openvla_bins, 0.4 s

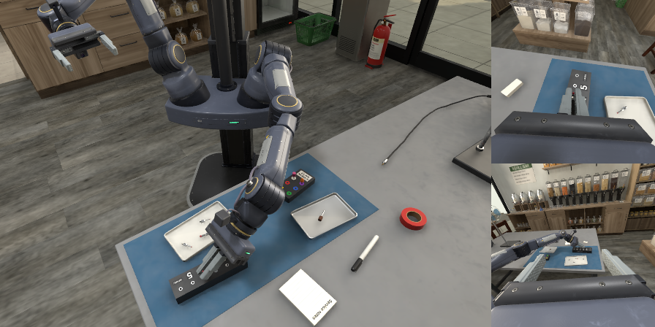R -397 -274 800, 66 63 -40, -74 50 -45, 110. L -93 245 703, -61 79 9, -59 -52 61, 6. Camera 701, -4 -73 -68

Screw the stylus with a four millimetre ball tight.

128 128 128 128 128 128 255 128 128 128 128 128 128 48
